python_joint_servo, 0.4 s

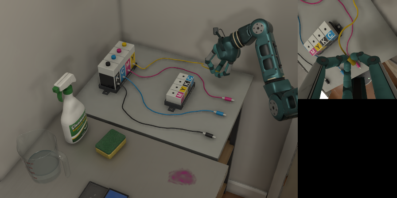R joints 18 29 100 49 -95 129, 573 -39 959, 22 16 -96, -59 -76 -27, 8, tips 0 -9 149, 15 9 152, -9 5 150. Torso joints 674. Base. Camera -271 784 1960, 60 -38 -70, -55 -84 -2
arm.servo_j([0.316, 0.499, 1.744, 0.862, -1.664, 2.251])
arm.gripper.move(0.008)
arm.move_thumb(0.000, -0.009, 0.149)
arm.move_index(0.015, 0.009, 0.152)
arm.move_middle(-0.009, 0.005, 0.150)
torso.move(0.674)
base.move(0.000, 0.000, 0.000)

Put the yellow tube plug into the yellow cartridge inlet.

arm.servo_j([0.342, 0.461, 1.856, 1.088, -1.531, 2.227])
arm.gripper.move(0.000)
arm.move_thumb(0.000, -0.003, 0.145)
arm.move_index(-0.002, -0.001, 0.143)
arm.move_middle(0.001, -0.001, 0.142)
